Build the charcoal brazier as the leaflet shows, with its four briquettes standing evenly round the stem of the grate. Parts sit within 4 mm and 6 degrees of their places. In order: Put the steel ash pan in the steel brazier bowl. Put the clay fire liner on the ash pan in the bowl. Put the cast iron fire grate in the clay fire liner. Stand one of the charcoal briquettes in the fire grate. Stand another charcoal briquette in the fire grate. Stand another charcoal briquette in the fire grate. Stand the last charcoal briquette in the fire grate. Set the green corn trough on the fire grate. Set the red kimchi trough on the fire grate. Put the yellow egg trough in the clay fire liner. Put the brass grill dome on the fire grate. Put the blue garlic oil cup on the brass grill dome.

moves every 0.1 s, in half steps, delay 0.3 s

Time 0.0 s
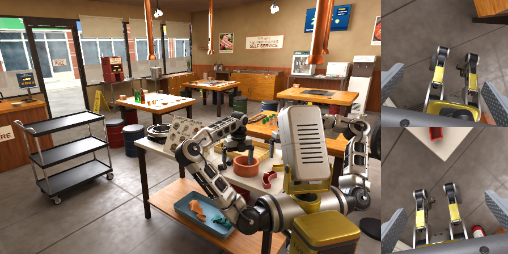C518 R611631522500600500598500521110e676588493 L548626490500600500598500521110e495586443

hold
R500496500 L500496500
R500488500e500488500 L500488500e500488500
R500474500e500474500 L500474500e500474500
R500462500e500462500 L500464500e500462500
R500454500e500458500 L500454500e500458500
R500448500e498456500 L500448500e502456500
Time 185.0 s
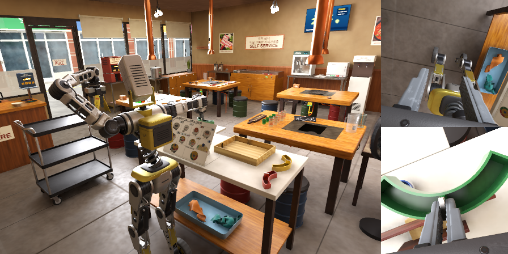C518 R520656768524595519564499423007e517596685 L353584612500600501567500574046e339542542

R373480517500522500500
R373482510500522500500
R372486504502522500500
R371488498502522500500
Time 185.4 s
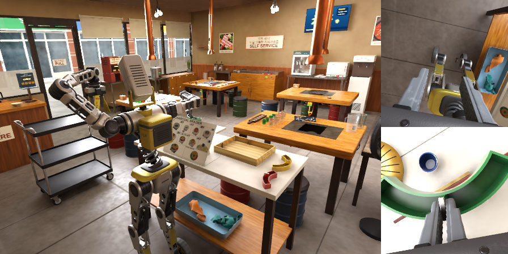C518 R490650774527595514549499413007e500600698 L353584612500600501567500574046e339542542

R371490491500522500500e413496530
R370492485500520500500
R371494479500520498500
R374500469500522500500
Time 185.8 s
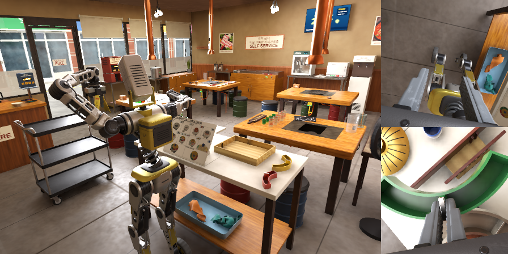C518 R466647774529595511535500406007e487601704 L353584612500600501567500574046e339542542

R375502464500522500500
R378504458500522500500
R381508455500522500500
R390514451502520500500
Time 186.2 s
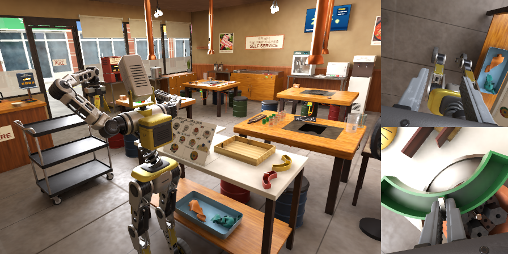C518 R435647768530595505518499402007e463601709 L353584612500600501567500574046e339542542

R404520452500518500500e431502487
R427526461500514500500
R449530472500510500500
R475532484500506500500
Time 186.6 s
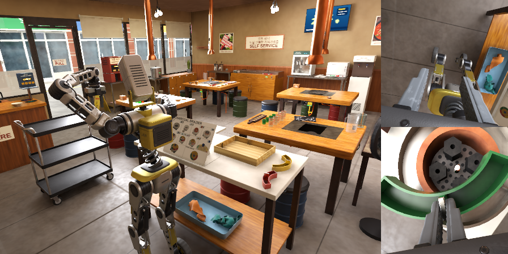C518 R414649759531595501504500400007e449602707 L353584612500600501567500574046e339542542

R493528494
R500516500
hold
hold
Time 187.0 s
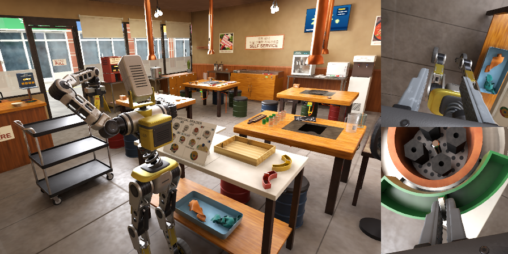C518 R404656754531595499497500400007e440604705 L353584612500600501567500574046e339543542

hold
R500500500
R498504500
R496510499
R496510499500500498500
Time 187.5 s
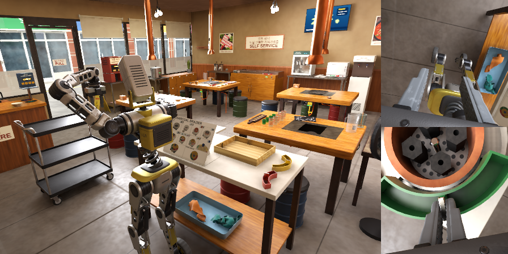C518 R404657754531595499497500400007e440605705 L353584612500600501567500574046e339543542

R498510500
R500510500
R502508498
R504506499
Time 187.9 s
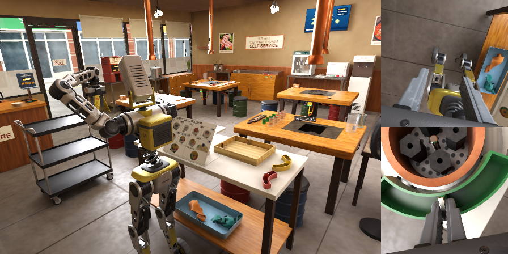C518 R404659754532595499497500400007e439606704 L353584612500600501567500574046e339543542

R504504499
R502504500
R500506500
R498510500
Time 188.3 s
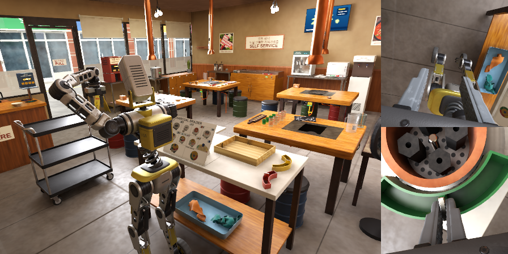C518 R405661754532595499497500400007e440607704 L353584612500600501567500574046e339543542

R498510500
R500510500
R500510500
R500510500
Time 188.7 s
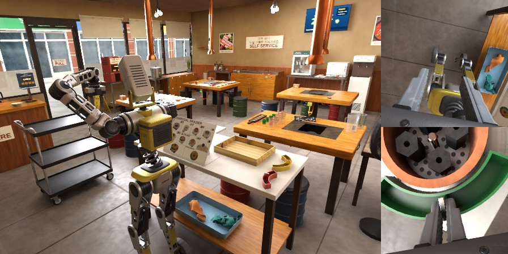C518 R404663754532595499497500400007e439608704 L353584612500600501567500574046e339543542

R498508500
R500508498
R500508498
R500508500
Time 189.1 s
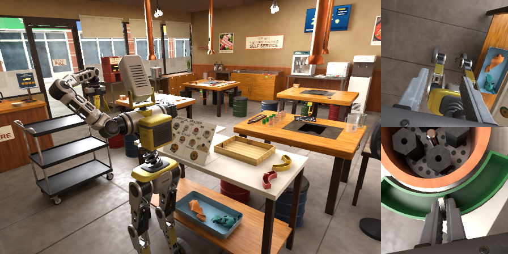C518 R404666754532595499497500400007e439609704 L353584612500600501567500574046e339543542

hold
R500502500
hold
hold
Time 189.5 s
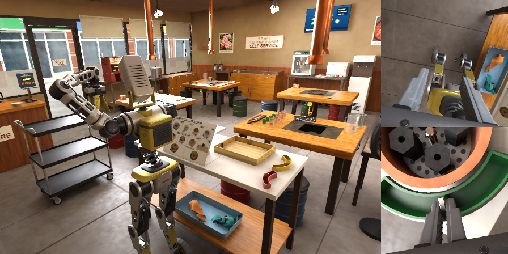C518 R404667753532595499497500400007e439610704 L353584612500600501567500574046e339543542

R500502500498500500511
hold
R500500500
hold
R500496500
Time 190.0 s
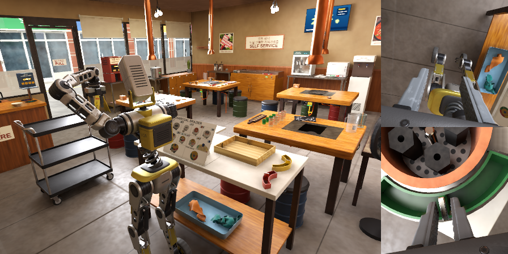C518 R404667753531595498497499400018e438610703 L353584612500600501567500574046e339543542

R500484500
R500468500
R502446500
R500430500500500500510
